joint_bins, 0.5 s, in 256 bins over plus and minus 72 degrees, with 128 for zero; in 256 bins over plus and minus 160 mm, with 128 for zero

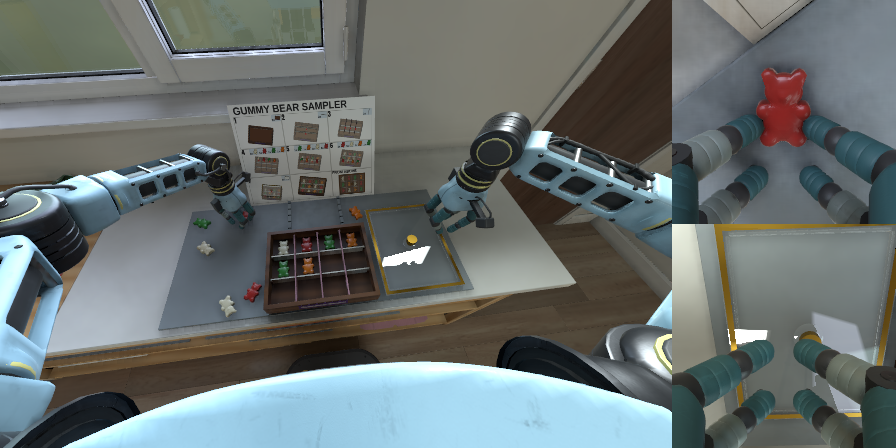R joints 63 75 -64 123 84 -94 -43, 394 -294 159, 0 0 -100, 0 100 0, 11, tips 19 -13 131, 19 14 131, -19 14 131, -19 -14 131. L joints 82 34 -106 65 -87 70 -92, 562 241 24, -3 2 -100, -56 -83 0, 23, tips 18 19 131, 19 -20 131, -19 -18 131, -19 18 131. Torso joints 706. Base. Camera 124 -9 594, 56 -6 -83, -11 -99 0

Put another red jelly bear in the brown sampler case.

128 128 128 128 128 128 128 25 128 128 128 128 128 128 128 128 128 128 128 128 128 127 128 127 128 128 128 46 128 130 128 128 127 128 128 134 128 128 122 128 128 128 128 128
